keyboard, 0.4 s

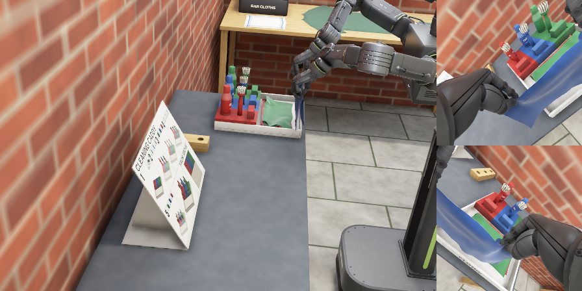R 369 799 1970, 0 100 0, -100 0 6, 0, tips 10 37 102, 21 39 104, 5 48 104, -9 36 47, -18 35 43. L 345 803 1790, 1 100 -1, 98 -1 -20, 0, tips 13 -34 103, 21 -41 105, 2 -41 103, -9 -36 47, -18 -35 43. Base. Camera 996, 2 50 87, 100 -4 0

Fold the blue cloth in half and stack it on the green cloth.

B 0 -63 0.0
